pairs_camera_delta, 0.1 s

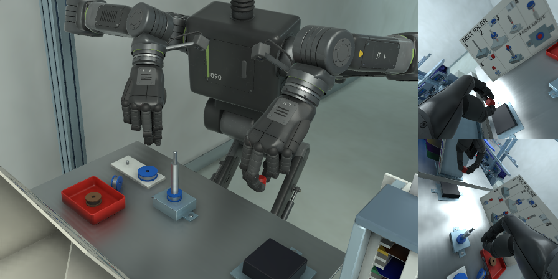R -109 -3 880, -5 89 46, 1 46 -89, 0, tips 15 42 124, 24 51 126, 6 52 125, -9 41 61, -21 40 55. L 83 63 720, -5 87 50, 66 -35 67, 10, tips 16 -34 124, 24 -59 125, 7 -59 125, -10 -43 56, -22 -42 51. Camera 588, 5 -87 -49

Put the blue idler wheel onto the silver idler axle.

R: position x=-51 y=-12 z=+19 rotation rx=-0.1 ry=+3.5 rz=+2.0 grip=+1 thumb thumb_x=+0 thumb_y=+3 thumb_z=-1 index index_x=-1 index_y=-2 index_z=-1 middle middle_x=+0 middle_y=-1 middle_z=+0 ring ring_x=-1 ring_y=+1 ring_z=-1 little little_x=+1 little_y=+0 little_z=+0 | L: position x=+0 y=+0 z=+0 rotation rx=+0.0 ry=+0.0 rz=-0.1 grip=-10 thumb thumb_x=+0 thumb_y=-7 thumb_z=-2 index index_x=-1 index_y=+4 index_z=-1 middle middle_x=+0 middle_y=+4 middle_z=-2 ring ring_x=+0 ring_y=+0 ring_z=+0 little little_x=+1 little_y=+0 little_z=+0
